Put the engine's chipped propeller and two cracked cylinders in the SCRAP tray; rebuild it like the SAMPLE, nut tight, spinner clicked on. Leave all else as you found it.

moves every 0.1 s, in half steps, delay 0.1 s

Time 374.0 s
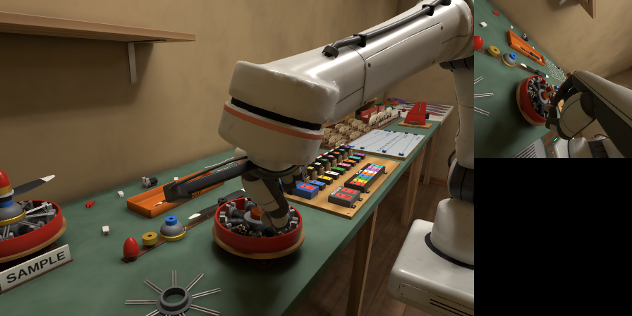C517 R519560363530590531480474594000t525556654i527576656m509563590r486560580l469559573e593489373

hold
R502500501
R502496501
R502478501
R502458501
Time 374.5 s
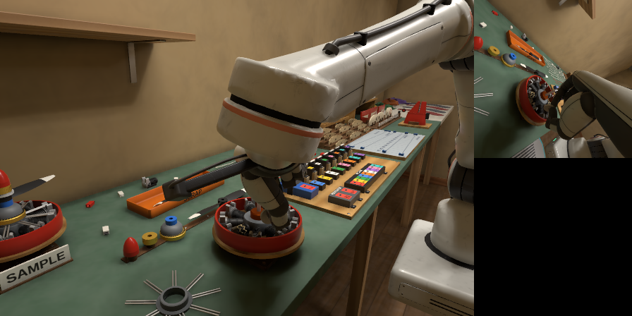C517 R519560363530590531480474594000t525556654i527576656m509564589r486561579l469560572e593489372

R502436504
R504426509497498501500
R507442526490494501500
R511462543482488503500
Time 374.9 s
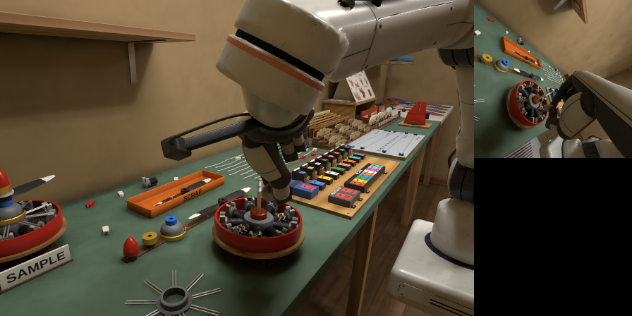C517 R519547364529591531479475595000t525556654i527576656m509564589r486561579l469560572e595487374

R514486556478486505500
R516508560475484505500
R516526565473482504500
R516532567469480504500
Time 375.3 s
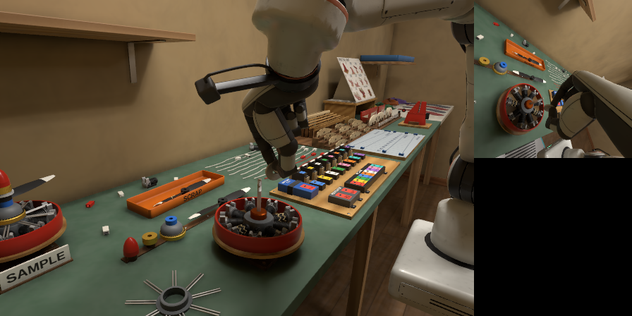C517 R521544374525595519470489595000t525556654i527576656m509564589r486561579l469560572e607477386

R516532567469482504500
R516532567470482502500
R516532567471480501500
R515532569471480501500
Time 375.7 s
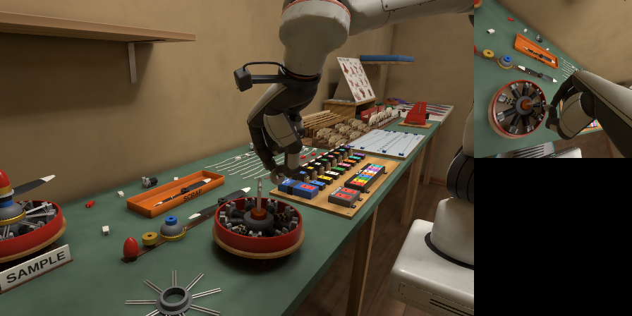C517 R524552387523597500457510590000t525556654i527576656m509564589r486561579l469560572e623471399

R514534571469482499500
R514534571471482498500
R514536571472482496500
R515538569473482494500
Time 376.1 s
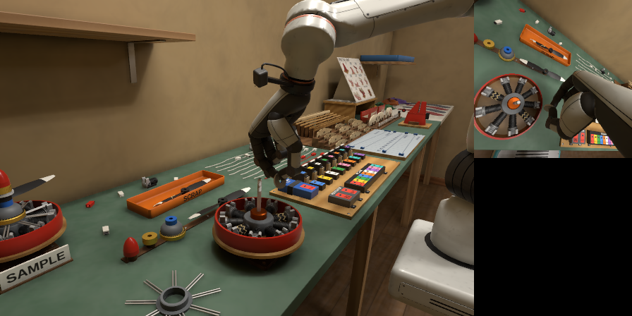C517 R527560401526595482445530578000t525556654i527576656m509564589r486561579l469560572e633470404

R512546562475482494500
R510556554480486494500
R508560539487490494500
R507556523494494498500
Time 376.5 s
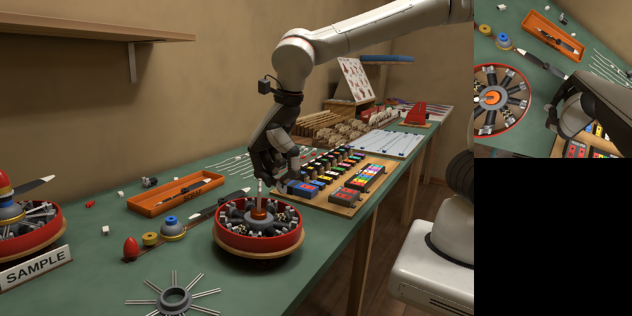C517 R530569413535588468438547562000t525556654i527576656m509564589r486561579l469560572e630470406

R504544509
R503532502500500500500
R502524501
R502520501
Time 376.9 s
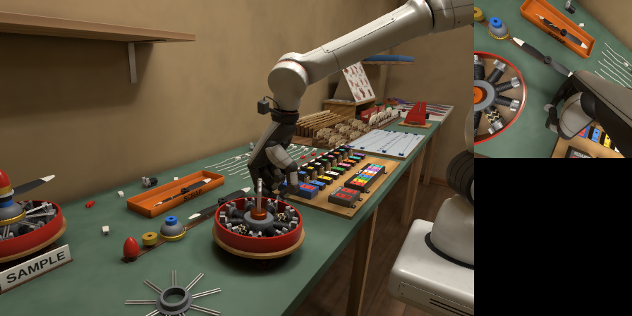C517 R530579416537586466437551558000t525556654i527576656m509564589r486561579l469560572e626471407

R502514501
hold
hold
hold
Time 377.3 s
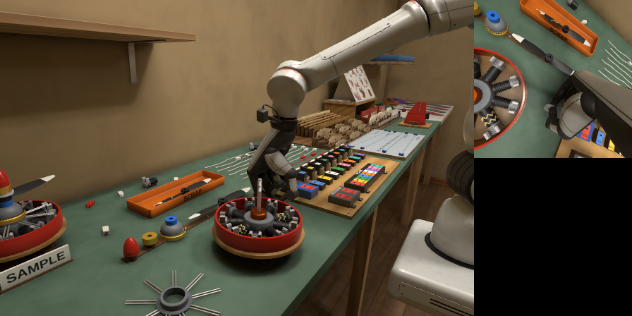C517 R530583416537586466437551559000t525556654i527576656m509564589r486561579l469560572e624471407

R502500501
R502502501
hold
hold
hold
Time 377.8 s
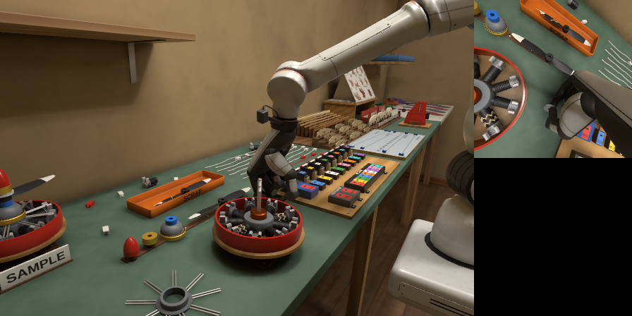C517 R530583416537586466437551559000t525556654i527576656m509564589r486561579l469560572e624471407

Rt501502499i500498499
Rt501500500i500499500
R501498503t500499500i500501500
R497498505t500498500i500502500
R495498508t500498500
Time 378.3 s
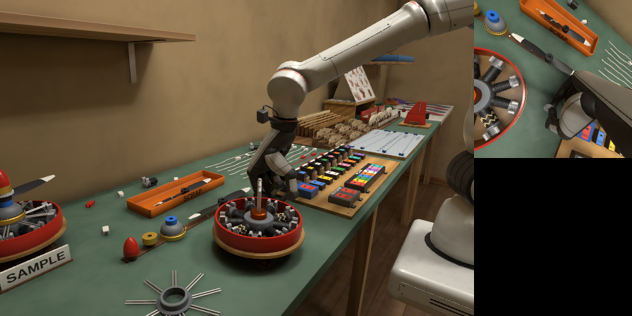C517 R530583416537586466437550559000t525555654i526577657m509564589r486561579l469560572e624471407

R492498509t500497500i500503500
R491498511t500494500i499507500m500498506r500498505l501498505
R491496511502500501500t500496500m500499508l500498504
R493484507506500506500i499505500m500500508r500498510l501497508
